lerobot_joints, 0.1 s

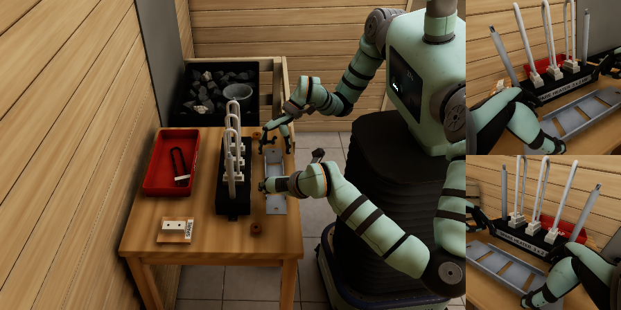R joints 24 12 -26 130 40 -105 91, 450 -33 42, 8 51 -86, 99 -12 2, 46, tips 13 -1 105, 13 79 106, 5 37 62. L joints 33 52 -29 124 67 -68 78, 472 119 41, -8 -53 -85, -99 15 0, 47, tips 12 1 104, 12 -80 105, 6 -37 62. Torso joints 173. Base. Camera 616 813 791, -4 -75 -66, -99 10 -5
{"right_j1.pos": 24.4, "right_j2.pos": 12.0, "right_j3.pos": -26.0, "right_j4.pos": 129.7, "right_j5.pos": 40.0, "right_j6.pos": -105.0, "right_j7.pos": 91.4, "right_grip.pos": 58, "right_thumb_x.pos": 12.8, "right_thumb_y.pos": -1.1, "right_thumb_z.pos": 104.6, "right_index_x.pos": 12.9, "right_index_y.pos": 79.3, "right_index_z.pos": 105.5, "right_middle_x.pos": 4.9, "right_middle_y.pos": 36.7, "right_middle_z.pos": 62.3, "left_j1.pos": 32.7, "left_j2.pos": 52.3, "left_j3.pos": -28.7, "left_j4.pos": 124.4, "left_j5.pos": 66.7, "left_j6.pos": -68.4, "left_j7.pos": 77.7, "left_grip.pos": 58, "left_thumb_x.pos": 12.3, "left_thumb_y.pos": 1.3, "left_thumb_z.pos": 104.0, "left_index_x.pos": 12.4, "left_index_y.pos": -79.9, "left_index_z.pos": 105.3, "left_middle_x.pos": 5.6, "left_middle_y.pos": -37.0, "left_middle_z.pos": 62.4, "t1.pos": 173.1, "forward.pos": 0.0, "left.pos": 0.0, "turn_left.pos": 0.0}

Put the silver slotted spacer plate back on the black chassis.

{"right_j1.pos": 23.3, "right_j2.pos": 12.0, "right_j3.pos": -26.1, "right_j4.pos": 129.2, "right_j5.pos": 38.6, "right_j6.pos": -102.9, "right_j7.pos": 91.7, "right_grip.pos": 57, "right_thumb_x.pos": 13.3, "right_thumb_y.pos": -1.1, "right_thumb_z.pos": 104.5, "right_index_x.pos": 13.0, "right_index_y.pos": 78.8, "right_index_z.pos": 105.4, "right_middle_x.pos": 4.8, "right_middle_y.pos": 36.9, "right_middle_z.pos": 61.6, "left_j1.pos": 32.0, "left_j2.pos": 51.7, "left_j3.pos": -29.1, "left_j4.pos": 123.8, "left_j5.pos": 65.5, "left_j6.pos": -67.5, "left_j7.pos": 76.8, "left_grip.pos": 59, "left_thumb_x.pos": 12.2, "left_thumb_y.pos": 1.3, "left_thumb_z.pos": 104.0, "left_index_x.pos": 12.4, "left_index_y.pos": -79.6, "left_index_z.pos": 104.9, "left_middle_x.pos": 5.6, "left_middle_y.pos": -37.0, "left_middle_z.pos": 62.6, "t1.pos": 173.2, "forward.pos": -0.1, "left.pos": 0.0, "turn_left.pos": 0.0}
